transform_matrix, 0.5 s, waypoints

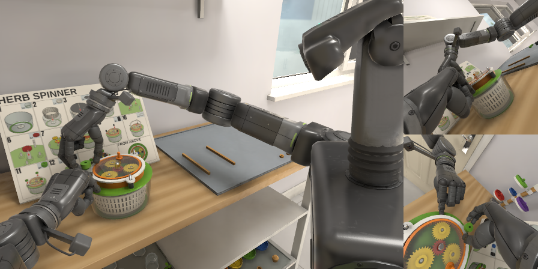R 646 -63 131, 0 0 -100, 47 88 -1, 32, tips 15 23 124, 24 70 125, 7 70 125, -10 40 66, -21 39 59. L 578 -9 96, 15 -75 -64, -12 63 -77, 0, tips 21 -44 80, 17 -51 125, 6 -44 74, -10 -40 66, -22 -39 60. Base. Camera 182 385 467, 30 -86 -40, -94 -34 2
right matrix: -0.883 0.470 -0.005 0.646 0.470 0.883 -0.004 -0.063 0.002 -0.006 -1.000 0.131; gripper: 0.032; thumb: 0.015 0.023 0.124; index: 0.024 0.070 0.125; middle: 0.007 0.070 0.125; ring: -0.010 0.040 0.066; little: -0.021 0.039 0.059
left matrix: -0.982 -0.116 0.148 0.578 -0.188 0.629 -0.754 -0.009 -0.005 -0.769 -0.640 0.096; gripper: 0.000; thumb: 0.021 -0.044 0.080; index: 0.017 -0.051 0.125; middle: 0.006 -0.044 0.074; ring: -0.010 -0.040 0.066; little: -0.022 -0.039 0.060
base: 0.000 0.000 0.000

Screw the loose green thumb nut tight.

right matrix: -0.994 0.108 0.002 0.646 0.108 0.994 0.005 -0.061 -0.001 0.005 -1.000 0.131; index: 0.023 0.070 0.125; middle: 0.007 0.071 0.125
left matrix: -0.982 -0.118 0.146 0.579 -0.188 0.632 -0.752 -0.008 -0.003 -0.766 -0.643 0.091; index: 0.017 -0.050 0.124; middle: 0.006 -0.043 0.074; ring: -0.010 -0.041 0.067; little: -0.022 -0.039 0.059
